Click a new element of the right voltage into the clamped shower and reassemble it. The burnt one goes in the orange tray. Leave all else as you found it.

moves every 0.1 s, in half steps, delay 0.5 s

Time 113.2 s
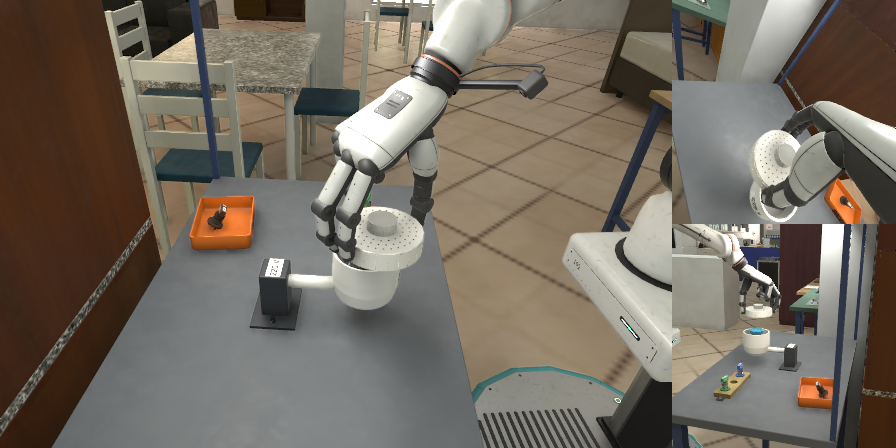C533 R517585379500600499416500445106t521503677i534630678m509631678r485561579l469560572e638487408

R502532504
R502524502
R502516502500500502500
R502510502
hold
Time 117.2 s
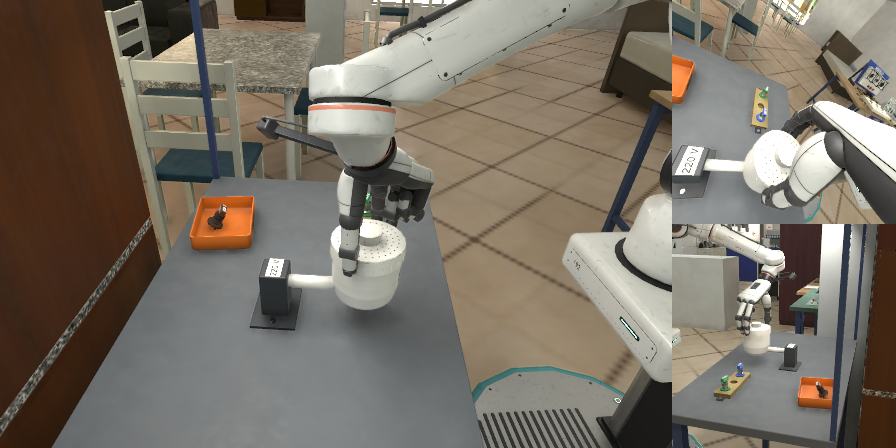C533 R514601395499600501553500585106t520502677i533630678m509630678r485561579l469560572e595505393

R504504502496548500500t503521501i499490501m500491500
R502504502496524500500t501502500i500499500m500499500
R502502502496508500500t501500500i500501500m500501500
Rt500499500i500502500m500502500
Rt501499500i500502500m500502500
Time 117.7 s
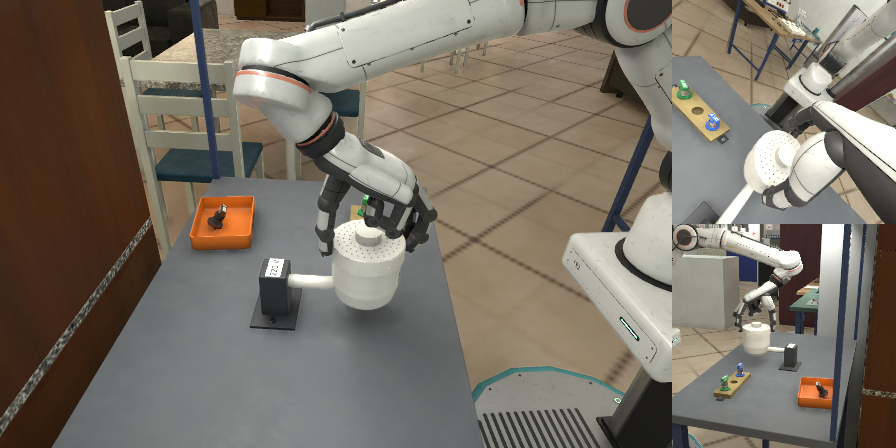C533 R514601395500600502599500513106t519502677i533630678m509630678r485561579l469560572e581515399

R500500500498500500500t501499500i500503500m500503500
Rt501493500i500507500m500507500r500499502l500499502
Rt502492500i500508500m500508500r500497509l501497507
Rt501495500r501499507l500498505
Rr501499504l501498507
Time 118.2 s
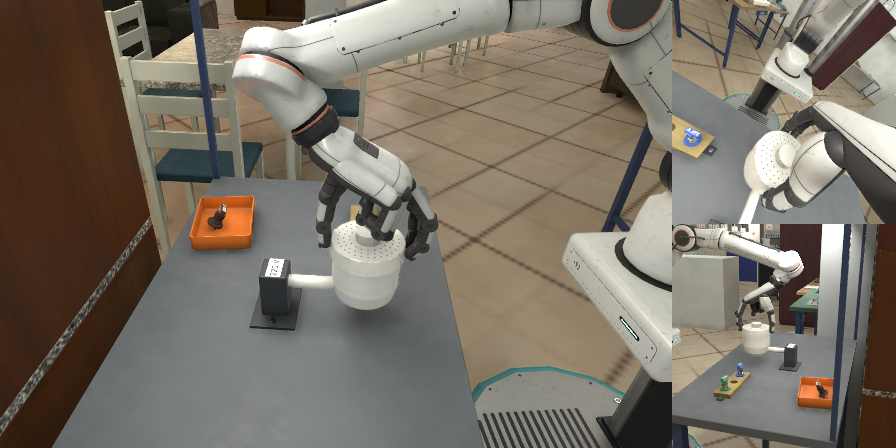C533 R514601395500600501599500490111t519499676i533631678m509632678r485561579l469560572e581515403

R504498500r500498505l500500504
Rt501501500r500497505l501500502
Rl501500502
Rr500500503l501500502
R502500500
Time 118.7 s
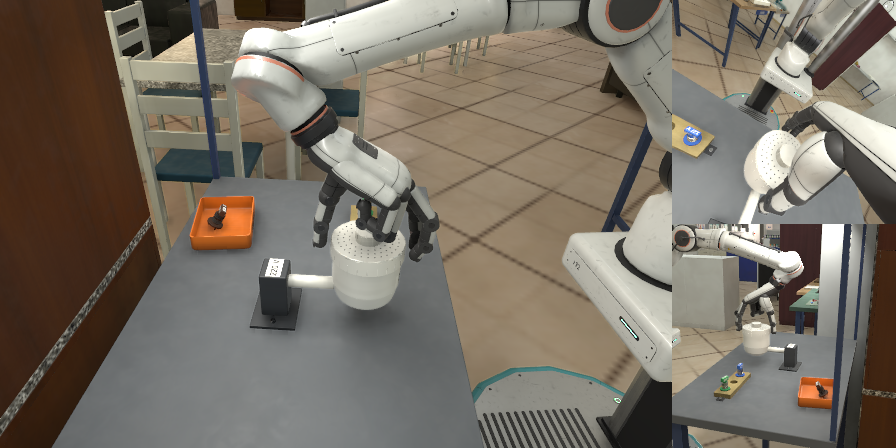C533 R514601395500600500599500489128t521491676i533640678m509640678r486558586l469557578e581516403

R502500500500498500500r500501502l500499502
R502498500500480500500
R502498500500458500500
R502498500500432500500
R502498500500414500500l501500501
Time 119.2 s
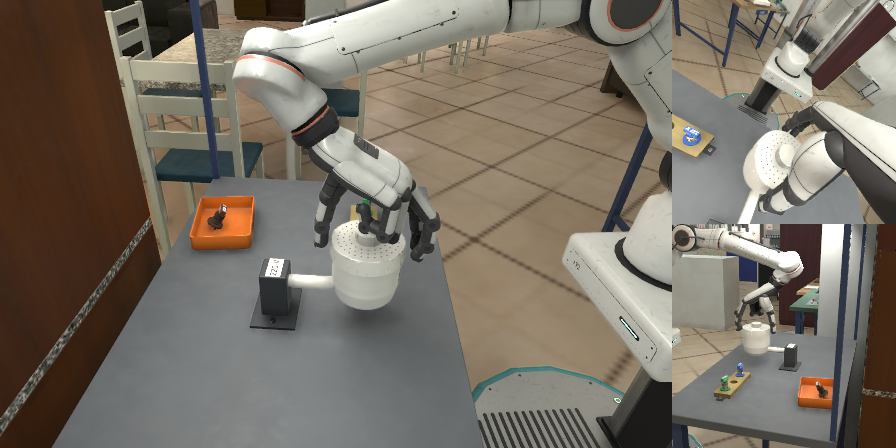C533 R515601395500600500599500490127t521493676i533641678m509641678r486556592l470557582e581515403

R502496500502404500500
R502496500502404500500
R502496498502404500500
R500496498502404500500
R502496498502404502500
